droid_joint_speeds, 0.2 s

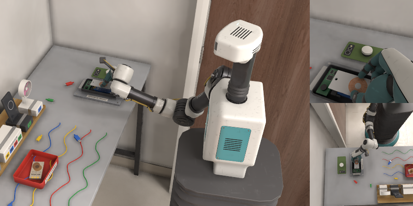R joints 21 21 92 -20 -84 103, 536 -476 930, 55 -6 -83, -11 -99 0, 16, tips 15 25 124, 15 67 125, 7 45 63, -10 43 56, -22 42 51. Torso joints 357. Base. Camera 182 1122 2230, 5 -75 -65, -99 -13 7

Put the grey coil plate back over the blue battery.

[-0.01, 0.01, 0.00, 0.02, 0.00, 0.01, 0.99, 0.000, 0.000, 0.000, 0.000, 0.000, 0.000, 0.000, 0.000, 0.000, 0.000, 0.000, 0.000, 0.000, 0.000, 0.000, 0.000, 0.000, 0.000, 0.00]
